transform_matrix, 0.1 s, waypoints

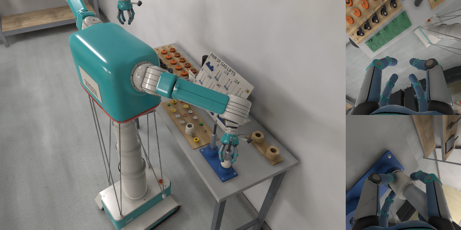R 253 -515 88, -45 -38 -81, -89 18 42, 43, tips 0 -28 123, 28 0 123, 0 28 123, -29 0 123. L 306 402 438, 0 0 -100, 0 -100 0, 40, tips 0 27 123, 26 0 123, 0 -26 123, -27 0 123. Base. Camera -445 -1003 1120, 45 58 -67, 79 -62 -1
right matrix: 0.014 -0.891 -0.454 0.253 -0.909 0.178 -0.377 -0.515 0.417 0.417 -0.807 0.088; gripper: 0.043; thumb: 0.000 -0.028 0.123; index: 0.028 0.000 0.123; middle: 0.000 0.028 0.123; ring: -0.029 0.000 0.123
left matrix: 1.000 0.000 0.000 0.306 0.000 -1.000 0.000 0.402 0.000 0.000 -1.000 0.438; gripper: 0.040; thumb: 0.000 0.027 0.123; index: 0.026 0.000 0.123; middle: 0.000 -0.026 0.123; ring: -0.027 0.000 0.123
base: 0.000 0.000 0.000

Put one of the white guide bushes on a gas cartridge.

right matrix: 0.014 -0.893 -0.450 0.254 -0.908 0.177 -0.379 -0.515 0.418 0.414 -0.809 0.076; gripper: 0.029; thumb: 0.000 -0.014 0.118; index: 0.010 -0.002 0.116; middle: -0.001 0.010 0.116; ring: -0.009 -0.002 0.115
left matrix: 1.000 0.000 0.000 0.306 0.000 -1.000 0.001 0.402 0.000 -0.001 -1.000 0.439; index: 0.027 0.000 0.123; ring: -0.026 0.000 0.123
